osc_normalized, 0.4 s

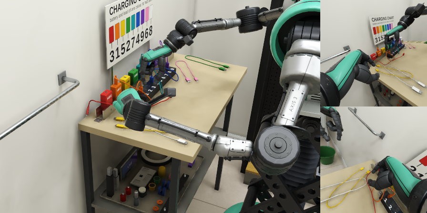R 515 94 154, 1 26 -97, 81 57 16, 12, tips 15 28 125, 15 65 125, 6 44 74, -10 40 66, -21 39 60. L 457 300 162, 7 -62 -78, -78 45 -43, 14, tips 15 -27 125, 15 -68 126, 7 -43 74, -10 -41 66, -21 -39 60. Base. Camera 17 1188 744, 33 -80 -50, -91 -40 4

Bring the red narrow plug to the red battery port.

[0.119, 0.111, -0.043, -0.319, -0.124, 0.288, 0.76, 0.000, 0.000, 0.000, 0.000, 0.000, 0.000, 0.000, 0.000, 0.000, 0.000, 0.000, 0.000, 0.000, 0.000, 0.000, 0.000, 0.000, 0.000, 0.000, 0.000, 0.000, 0.71, 0.000, 0.000, 0.000, 0.000, 0.000, 0.000, 0.000, 0.000, 0.000, 0.000, 0.000, 0.000, 0.000, 0.000, 0.000, 0.000, 0.000, 0.000]
